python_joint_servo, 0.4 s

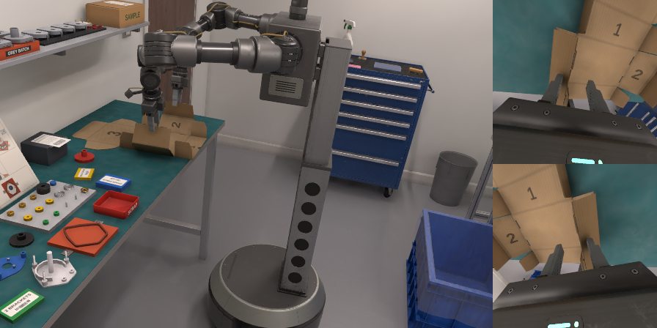R joints 93 24 -111 97 -57 4 -17, 527 -117 135, 0 24 -97, 1 -97 -24, 45. L joints 92 29 -109 99 -59 4 -21, 526 158 135, 0 -24 -97, 1 -97 24, 45. Torso joints 850. Base. Camera -39 1702 791, 11 -89 -44, -98 -17 11
right.servo_j([1.615, 0.411, -1.929, 1.690, -0.995, 0.074, -0.297])
right.gripper.move(0.045)
left.servo_j([1.602, 0.512, -1.903, 1.722, -1.028, 0.066, -0.359])
left.gripper.move(0.045)
torso.move(0.850)
base.move(0.000, 0.000, 0.000)

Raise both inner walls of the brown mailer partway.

right.servo_j([1.562, 0.361, -1.866, 1.661, -0.888, 0.076, -0.272])
left.servo_j([1.548, 0.462, -1.839, 1.703, -0.920, 0.077, -0.326])
